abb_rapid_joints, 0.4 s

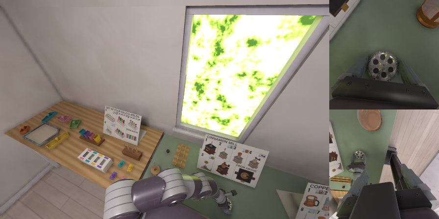R joints 62 19 8 132 0 29 6, 181 -413 1217, -6 12 -99, -92 -38 1, 94. L joints -53 90 29 36 126 15 36, 355 -281 887, 16 -56 -81, -96 -27 0, 86. Torso joints 980. Base. Camera 20 28 1866, 71 29 -65, 37 -93 0
T_ROB_R: MoveAbsJ [61.7,18.9,7.8,132.5,0.4,28.6,5.6], vmax, fine, tool0;
T_ROB_R: g_MoveTo 94.0;
T_ROB_L: MoveAbsJ [-52.9,89.5,29.0,36.3,125.6,15.2,35.6], vmax, fine, tool0;
T_ROB_L: g_MoveTo 86.4;
Set_torso [980.4];
Set_base [0.0,0.0,0.0];

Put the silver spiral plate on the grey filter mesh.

T_ROB_L: MoveAbsJ [-52.7,90.0,27.8,36.9,124.3,15.4,36.3], vmax, fine, tool0;
T_ROB_L: g_MoveTo 94.0;
Set_base [0.2,0.2,0.0];
